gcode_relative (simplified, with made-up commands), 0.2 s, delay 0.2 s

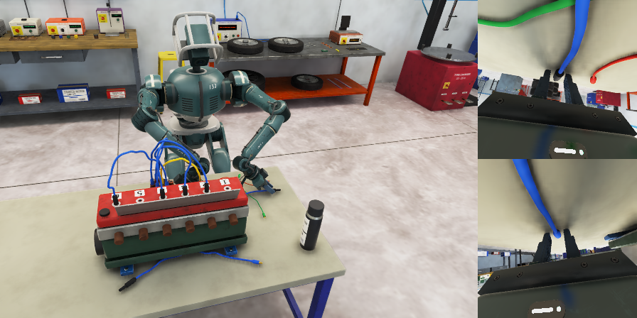R 459 -204 17, -4 -71 -71, 100 -5 0, 25. L 502 254 17, 9 70 -71, -99 12 -1, 27. Base. Camera 1606 -260 954, -80 25 -54, 27 96 5

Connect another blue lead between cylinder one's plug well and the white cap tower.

T1 G91 G1 X0.0 Y0.0 Z0.0 A0.0 B0.0 C0.0 S0.2
T2 G91 G1 X-0.1 Y0.0 Z-0.5 A0.0 B0.0 C0.0 S0.2
